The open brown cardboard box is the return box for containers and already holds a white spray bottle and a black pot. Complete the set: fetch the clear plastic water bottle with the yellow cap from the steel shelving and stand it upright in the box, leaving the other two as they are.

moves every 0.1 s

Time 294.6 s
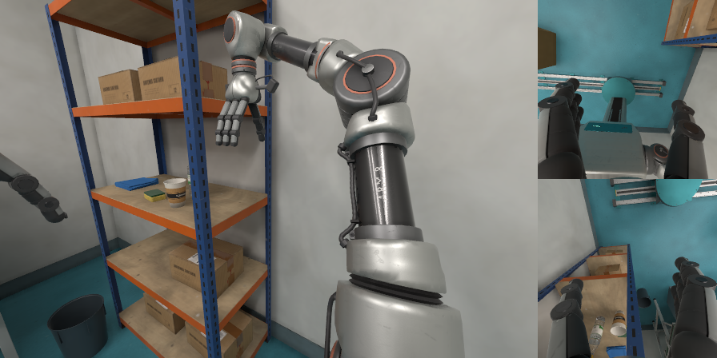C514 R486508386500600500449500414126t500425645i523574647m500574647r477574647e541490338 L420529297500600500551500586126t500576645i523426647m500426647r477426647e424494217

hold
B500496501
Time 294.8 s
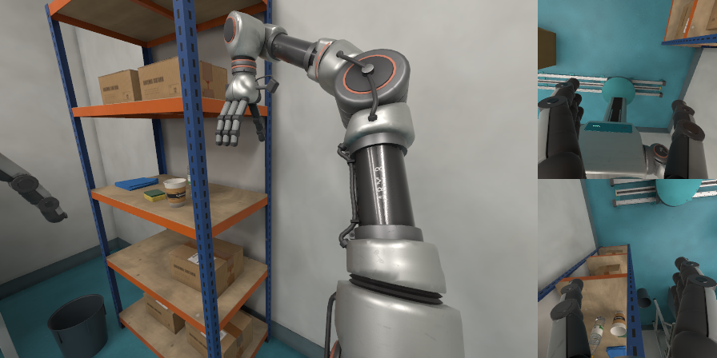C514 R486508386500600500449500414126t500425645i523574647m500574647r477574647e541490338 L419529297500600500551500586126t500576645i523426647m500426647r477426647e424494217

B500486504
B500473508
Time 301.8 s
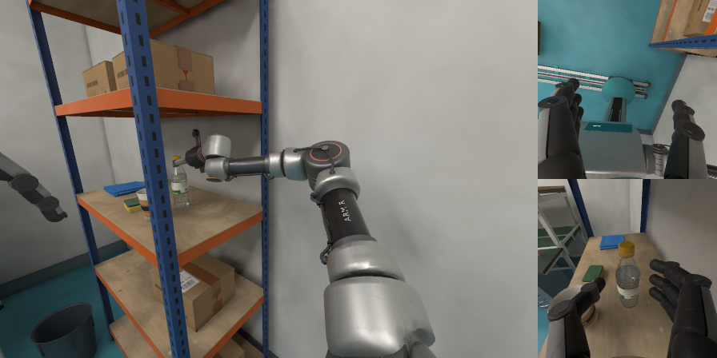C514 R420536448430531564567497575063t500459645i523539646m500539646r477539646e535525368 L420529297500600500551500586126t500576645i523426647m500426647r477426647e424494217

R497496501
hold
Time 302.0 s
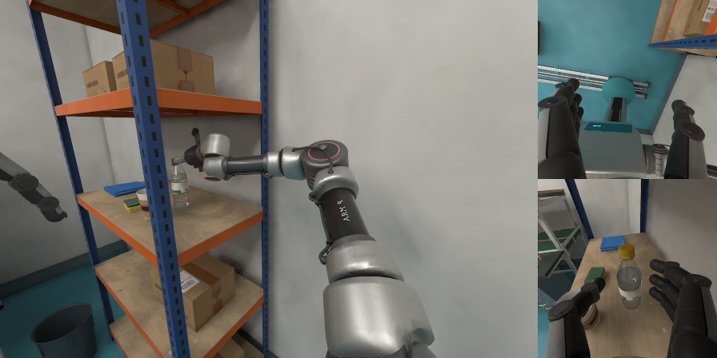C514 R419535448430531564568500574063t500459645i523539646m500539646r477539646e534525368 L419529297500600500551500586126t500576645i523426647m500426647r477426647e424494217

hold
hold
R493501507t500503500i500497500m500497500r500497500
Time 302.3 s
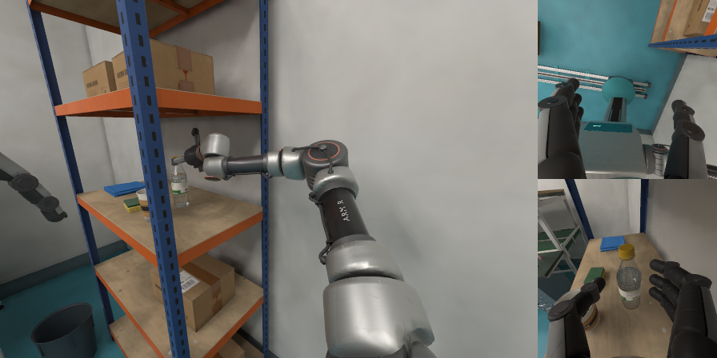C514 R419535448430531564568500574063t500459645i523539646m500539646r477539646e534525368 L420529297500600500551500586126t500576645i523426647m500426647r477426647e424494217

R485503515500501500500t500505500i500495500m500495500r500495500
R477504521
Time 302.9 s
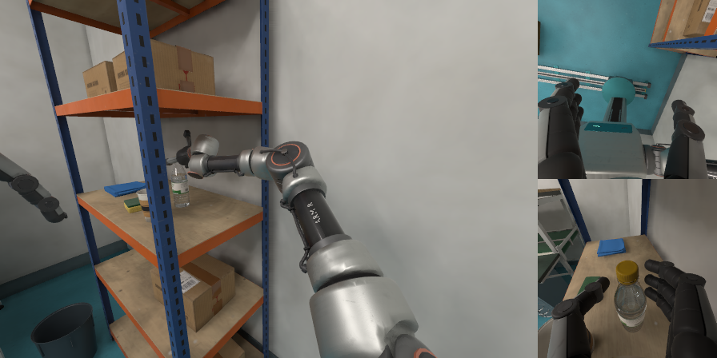C514 R408538459430531565568500573050t500465645i523533646m500533646r477533646e514526367 L420529297500600500551500586126t500576645i523426647m500426647r477426647e424494217

Rt500505500i500495500m500495500r500495500
R500500500t500505500i500495500m500495500r500495500
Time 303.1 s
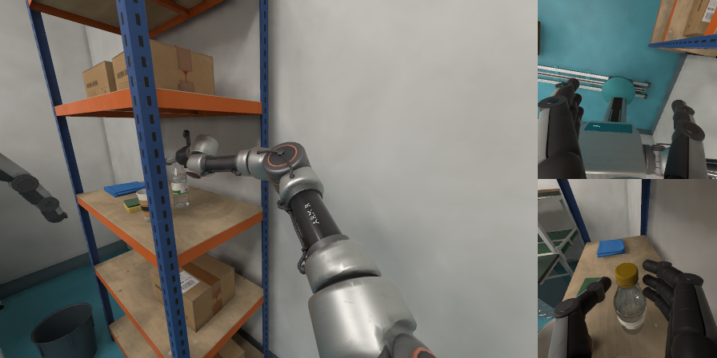C514 R407537460430531565568500573044t500468645i523529646m500529646r477529646e512526367 L420529297500600500551500586126t500576645i523426647m500426647r477426647e424494217

Rt500505500i500495500m500495500r500495500
Rt500505500i500495500m500495500r500495500
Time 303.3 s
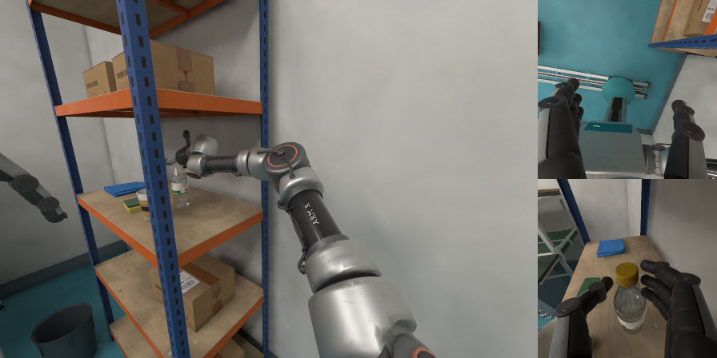C514 R407538460430531565568500573038t500471645i523526646m500526646r477526646e513526367 L419529297500600500551500586126t500576645i523426647m500426647r477426647e424494217

R500500501t500505500i500496500m500496500r500496500
Rt500505500i500496500m500496500r500501500
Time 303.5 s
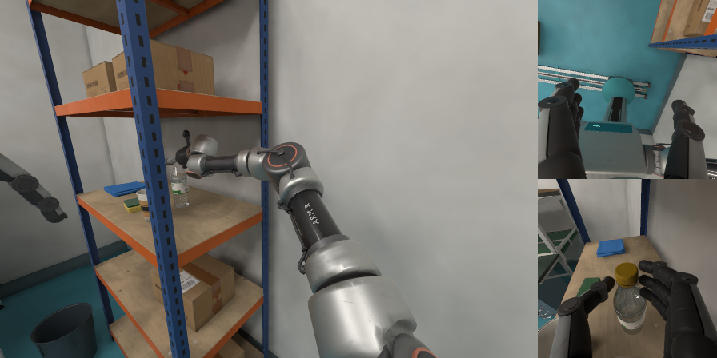C514 R407538460431531565568500573034t500473645i523524646m500524646r477525646e512526367 L419529297500600500551500586126t500576645i523426647m500426647r477426647e424494217

Rt500505500i500496500m500496500r500501500
Rt500505500i500496500m500496500
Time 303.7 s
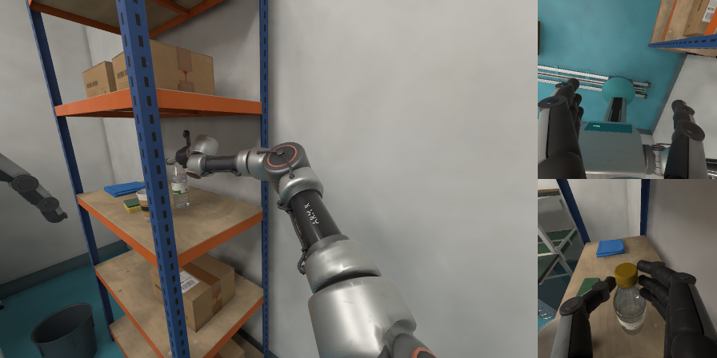C514 R407538460431531565568500573028t500476645i523522646m500521646r477525647e512526367 L419529297500600500551500586126t500576645i523426647m500426647r477426647e424494217

Rt500505500i500495500m500496500
Rt500501500i500501500m500496500
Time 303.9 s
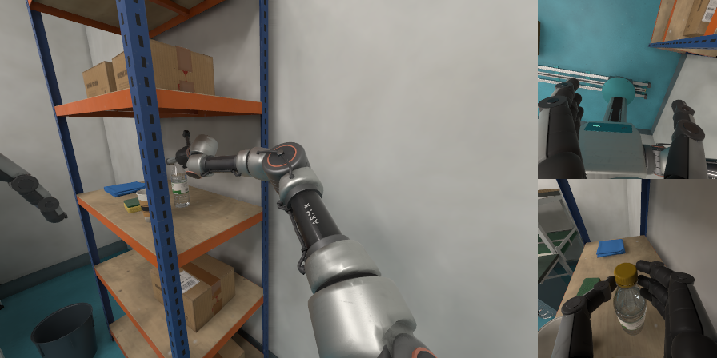C514 R407538460431531565568500573024t500478645i523521647m500520647r477525647e512526367 L419529297500600500551500586126t500576645i523426647m500426647r477426647e424494217

Rt500503499i500498500m500499500r500498500
Rt500509496i500495498m500496498r500495499
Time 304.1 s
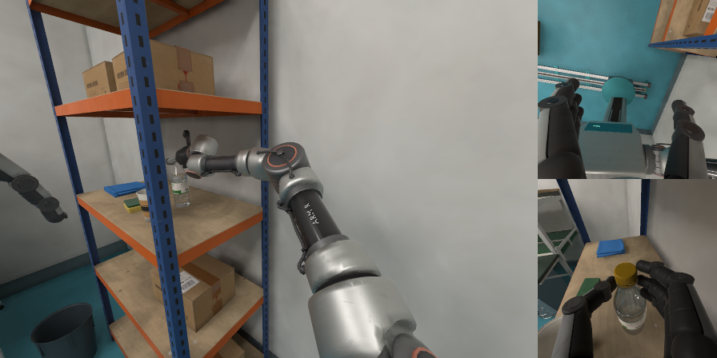C514 R407538460431531565568500573024t500478645i523521647m500520647r477525647e512526367 L419529297500600500551500586126t500576645i523426647m500426647r477426647e424494217

Rt500515494i500491497m500493497r500492498
Rt500516494m500492497r500492498
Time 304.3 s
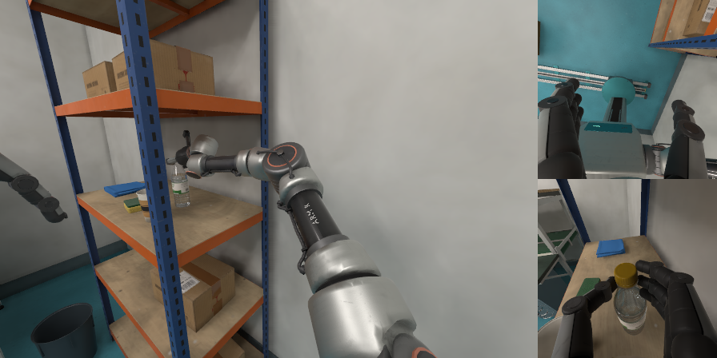C514 R407538460431531565568500573022t500479644i523520646m500519646r477524646e512526367 L419529297500600500551500586126t500576645i523426647m500426647r477426647e424494217

Rm500492498r500492498
R500499500i500492498
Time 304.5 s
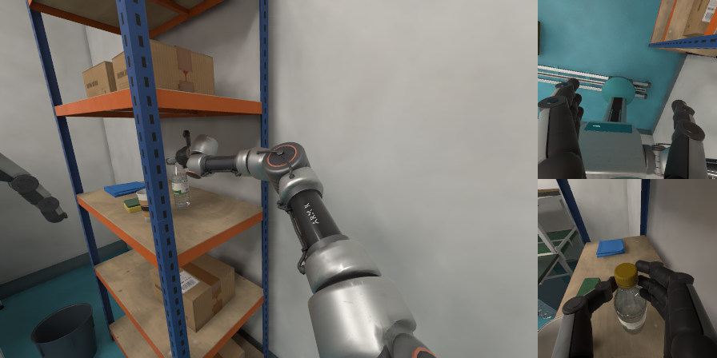C514 R407538460431531565568500573021t500480644i523520646m500519646r477524646e512526367 L419529297500600500551500586126t500576645i523426647m500426647r477426647e424494217

R500494499t500514495
R503488497m500491497
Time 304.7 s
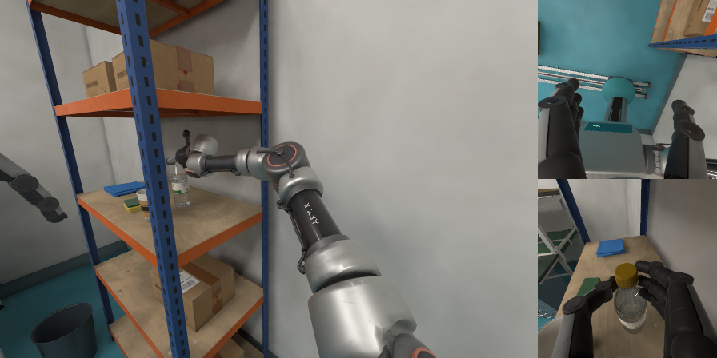C514 R407537460431531565568500573021t500480644i523520646m500519646r477524646e512526366 L419529297500600500551500586126t500576645i523426647m500426647r477426647e424494217

R512486489500500500500
R522488479
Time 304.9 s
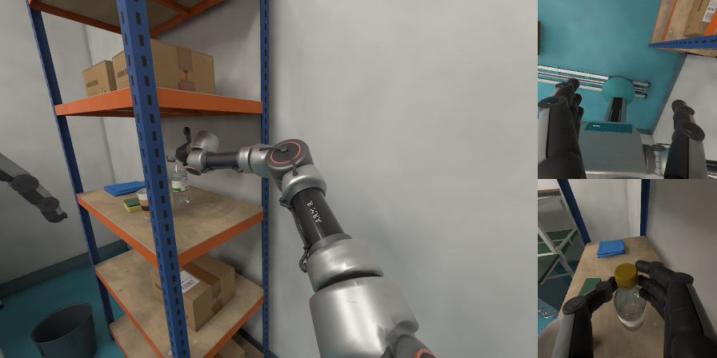C514 R409534458431531565568500573021t500480644i523520646m500519646r477523646e516524366 L420529297500600500551500586126t500576645i523426647m500426647r477426647e425494216

R532492471
R537496467
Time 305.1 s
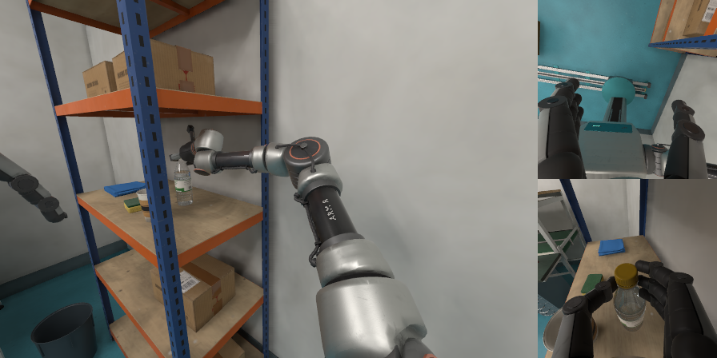C514 R416533452431531565569500573021t500480644i523520647m500519646r477523646e527523367 L419529297500600500551500586126t500576645i523426647m500426647r477426647e424494217

R537498465
R536499464500498500500
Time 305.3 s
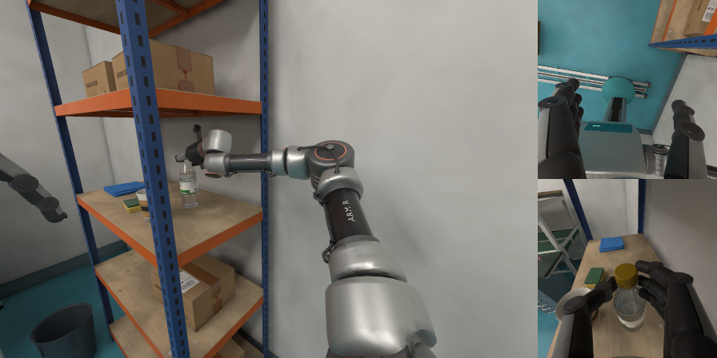C514 R422533447431531565569500573021t500480644i523520647m500519646r477523646e540526368 L419529297500600500551500586126t500576645i523426647m500426647r477426647e424494217

R537498464500496500500
R538498464499495500500
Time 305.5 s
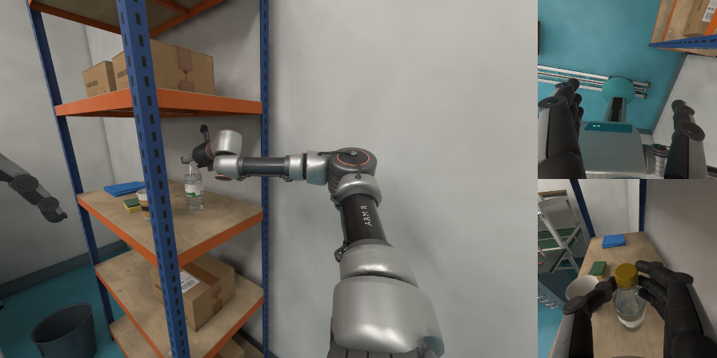C514 R432533437429531564567500574021t500480644i523520647m500519646r477523646e552530368 L419529297500600500551500586126t500576645i523426647m500426647r477426647e424494217

R539499465499492500500
R538499465500489500500
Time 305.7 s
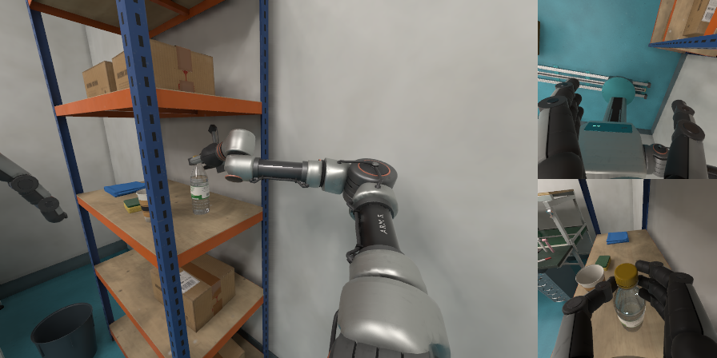C514 R439532431427531561565500576021t500480644i523520647m500519646r477523646e562537368 L419529297500600500551500586126t500576645i523426647m500426647r477426647e424494217

R538499466500486500500
R537499466500485499500
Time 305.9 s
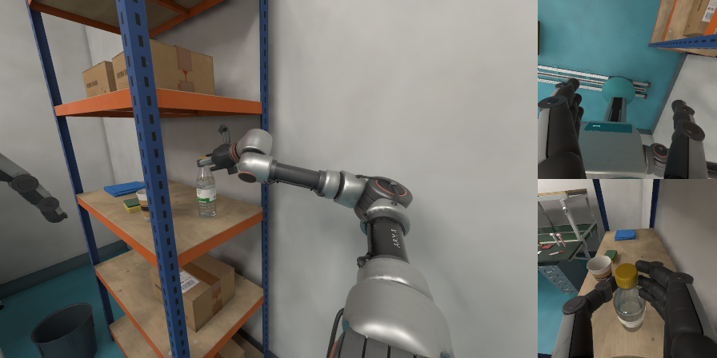C514 R447532423422531555558500582021t500480644i523520647m500519646r477523646e570550367 L419529297500600500551500586126t500576645i523426647m500426647r477426647e424494217

R537499465500484499500
R537498464500484500500
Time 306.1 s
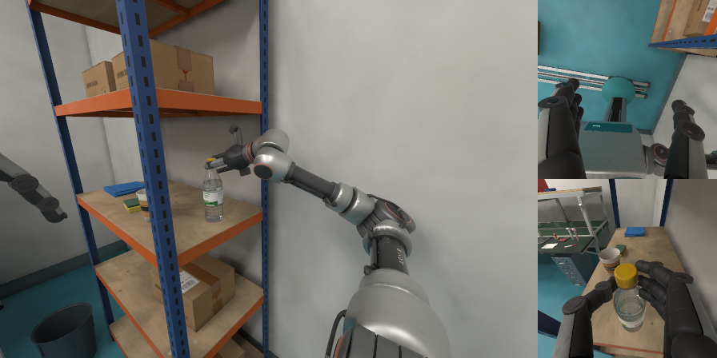C514 R455532416417531546548500588021t500480644i523520647m500519646r477523646e573566368 L419529297500600500551500586126t500576645i523426647m500426647r477426647e424494217

R537499465500484500500i500491497e495556498
R537500465500484499500
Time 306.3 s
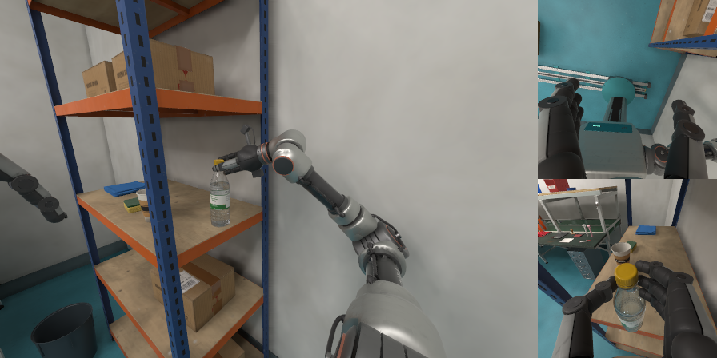C514 R466532406411530533535500594021t500480644i523520647m500519646r477523646e572579367 L419529297500600500551500586126t500576645i523426647m500426647r477426647e424494216

R537503465499483499500
R534509466499483499500
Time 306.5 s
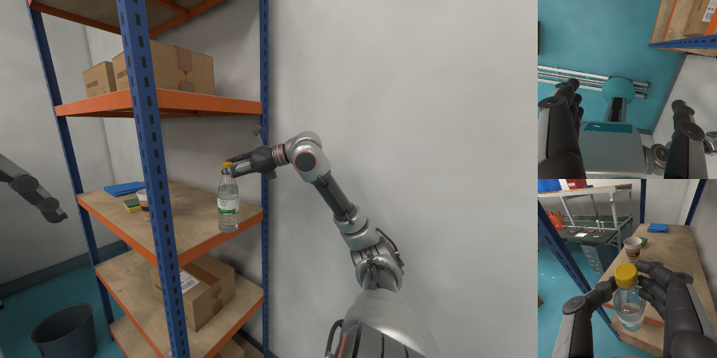C514 R474533398407531522523500597021t500480644i523519646m500519646r477523646e570588366 L419529297500600500551500586126t500576645i523426647m500426647r477426647e424494217

R527522469500484500500
R519533472500485500500
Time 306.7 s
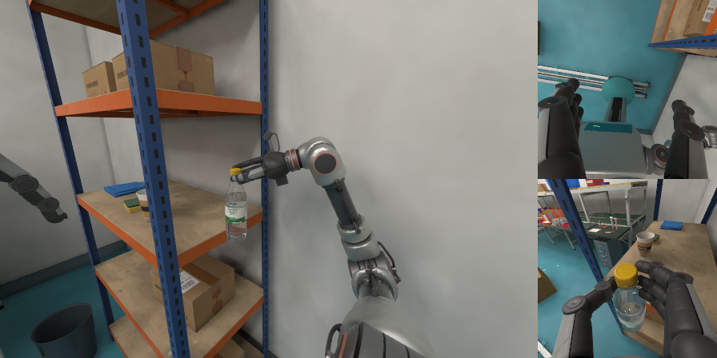C514 R479536393406531514514500599021t500480644i523519646m500519646r477523646e567598365 L419529297500600500551500586126t500576645i523426647m500426647r477426647e424494217

R512541476500487499500
R508545479500488499500
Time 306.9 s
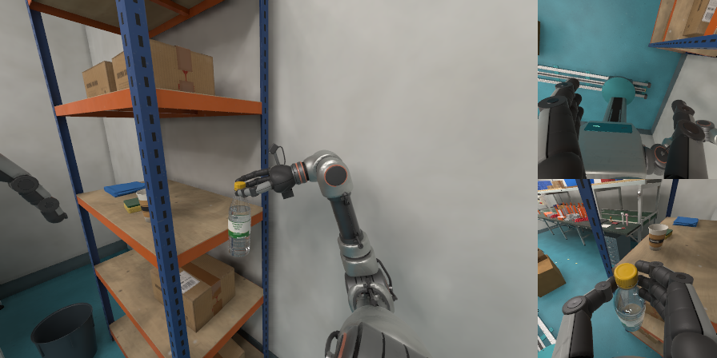C514 R483547385405531502502500600021t500480644i523519646m500519646r477522646e565608361 L419529297500600500551500586126t500576645i523426647m500426647r477426647e424494216

R507546480500488499500
R506546480499489499500
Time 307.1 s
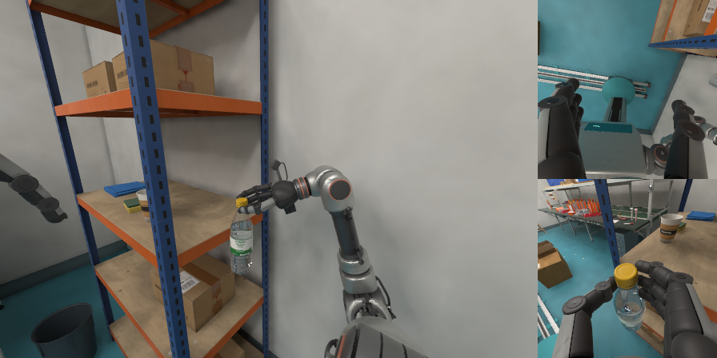C514 R485557381405531494494500600021t500480644i523519646m500519646r477522646e563617356 L419529297500600500551500586126t500576645i523426647m500426647r477426647e424494217

R505541482499490500500
R505535484500491500500
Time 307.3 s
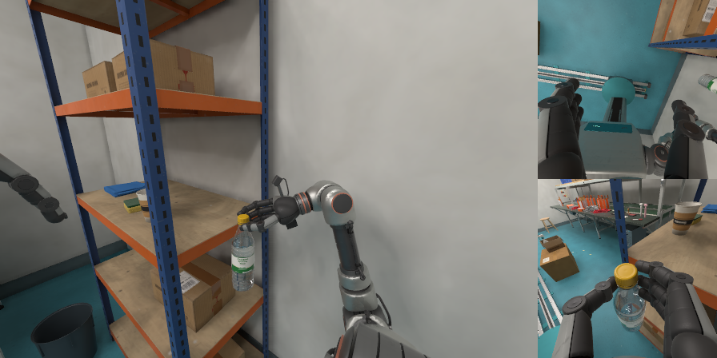C514 R486567377406531487486500599021t500480644i523519646m500519646r477522646e561625350 L419529297500600500551500586126t500576645i523426647m500426647r477426647e424494217

R504526488500493499500
R502516493500495499500
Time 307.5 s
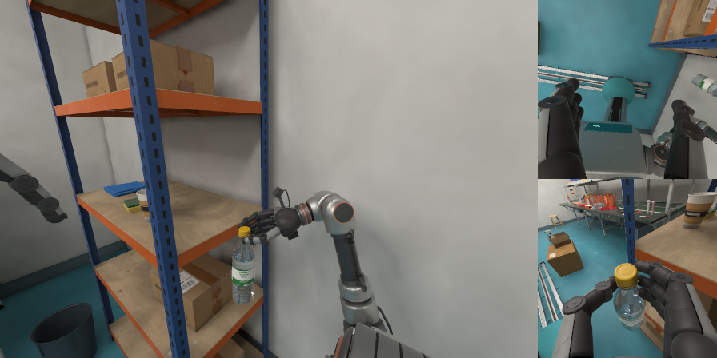C514 R487573374407531482481500598021t500480644i523519646m500519646r477522646e561630346 L419529297500600500551500586126t500576645i523426647m500426647r477426647e424494217

R501507497
hold
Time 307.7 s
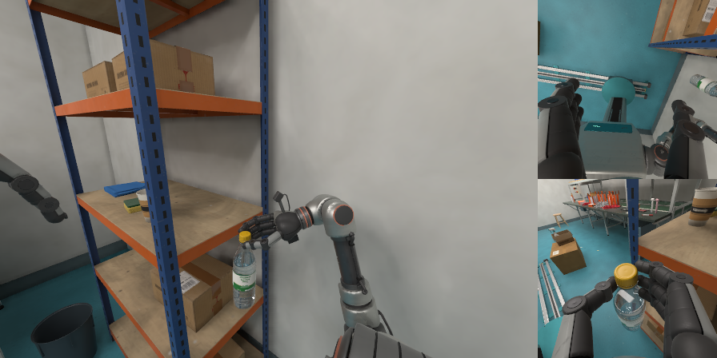C514 R487576373407531480479500598021t500480644i523519646m500519646r477522646e561631345 L419529297500600500551500586126t500576645i523426647m500426647r477426647e424494217

hold
R500499499
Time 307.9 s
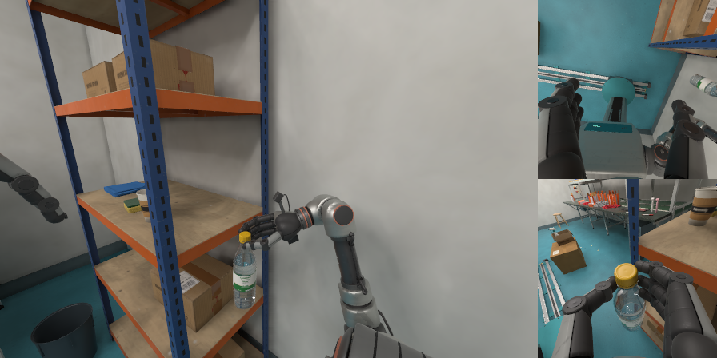C514 R487576373407531480479500598021t500480644i523519646m500519646r477522646e561631345 L419529297500600500551500586126t500576645i523426647m500426647r477426647e424494217

hold
B500502501
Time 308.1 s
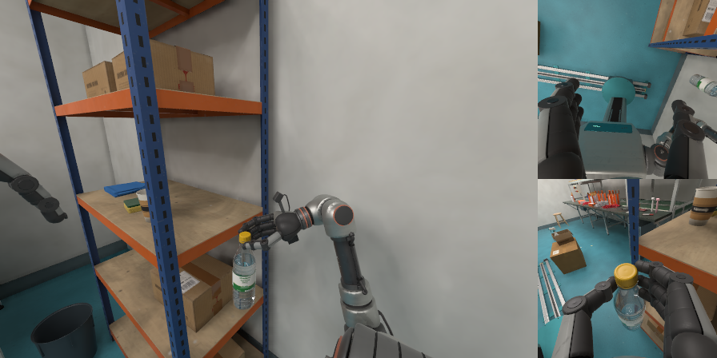C514 R487576373407531480479500598021t500480644i523519646m500519646r477522646e561631345 L419529297500600500551500586126t500576645i523426647m500426647r477426647e424494217

B500506503
B501510505
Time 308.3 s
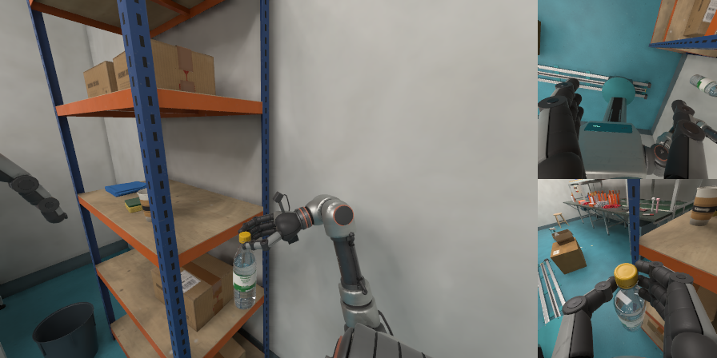C514 R487576373407531480479500598021t500480644i523519646m500519646r477522646e560631344 L419529297500600500551500586126t500576645i523426647m500426647r477426647e424494216

B502513507
B501517509
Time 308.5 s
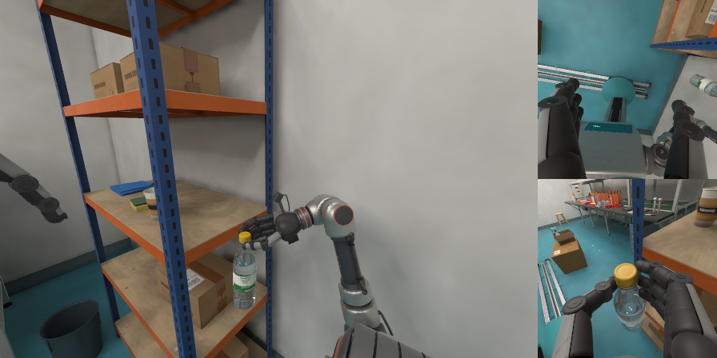C514 R487576373407531480479500598021t500480644i523519646m500519646r477522646e561631345 L419529297500600500551500586126t500576645i523426647m500426647r477426647e424494217

B502521511
B504524514
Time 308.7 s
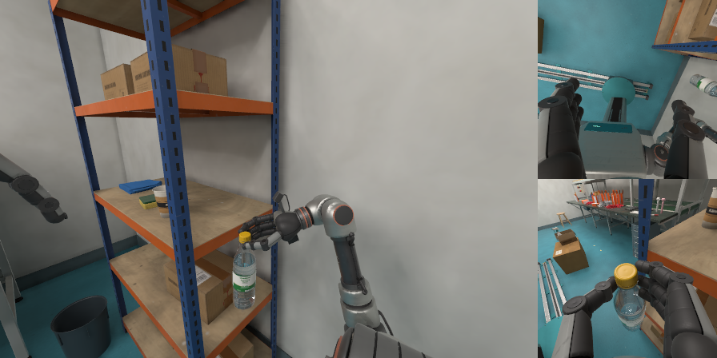C514 R487576373407531480479500598021t500480644i523519646m500519646r477522646e561631345 L419529297500600500551500586126t500576645i523426647m500426647r477426647e424494216

B503528516
B504531517
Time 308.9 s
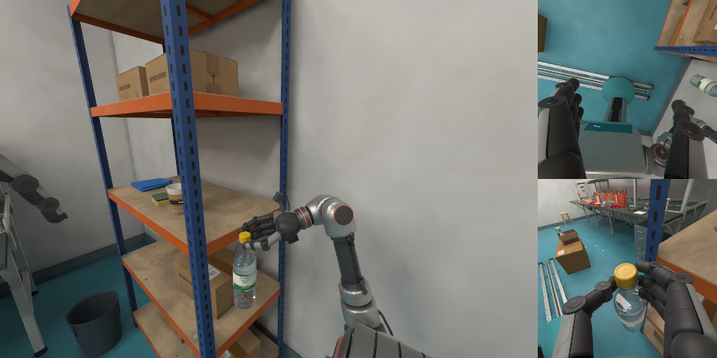C514 R487576373407531480479501598021t500480644i523519646m500519646r477522646e561631344 L419529297500600500551500586126t500576645i523426647m500426647r477426647e424494216

B506535518
B506538521
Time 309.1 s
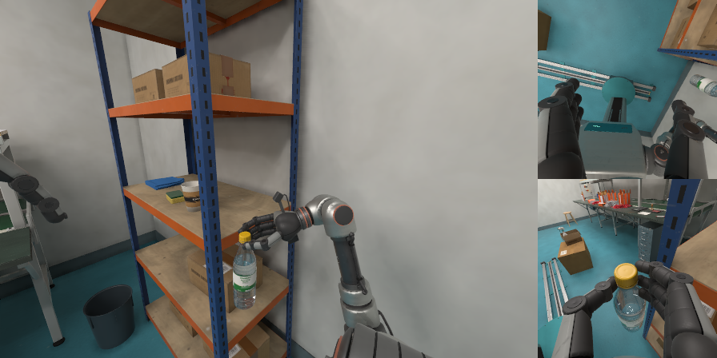C514 R487576373407531480479500598021t500480644i523519646m500519646r477522646e561631345 L419529297500600500551500586126t500576645i523426647m500426647r477426647e424494216

B507542523
B509545524
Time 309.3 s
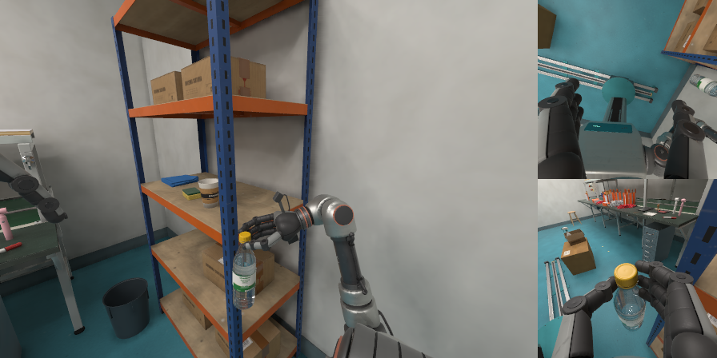C514 R487576373407531480479500598021t500480644i523519646m500519646r477522646e558631343 L419529297500600500551500586126t500576645i523426647m500426647r477426647e422494214

B511548525
R500499500 B512550527
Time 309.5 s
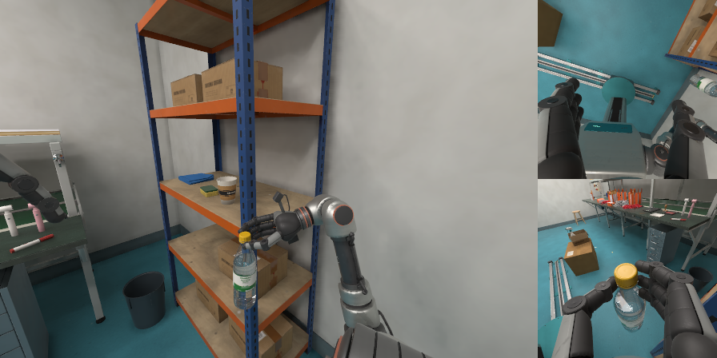C514 R487576373407531480479500598021t500480644i523519646m500519646r477522646e561631345 L419529297500600500551500586126t500576645i523426647m500426647r477426647e424494216

B514553528
B516556530
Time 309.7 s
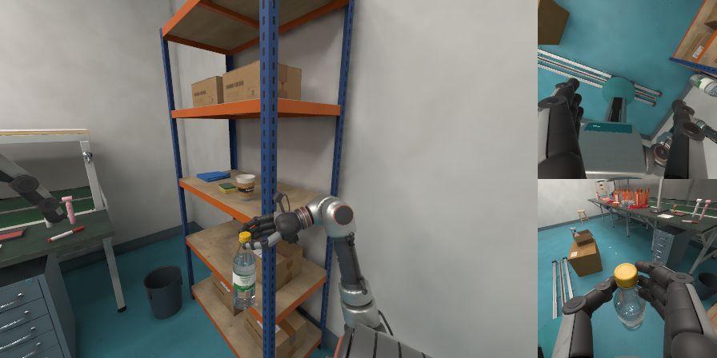C514 R487576373407531480479500598021t500480644i523519646m500519646r477522646e561631345 L419529297500600500551500586126t500576645i523426647m500426647r477426647e424494216

B518558531
B520559532
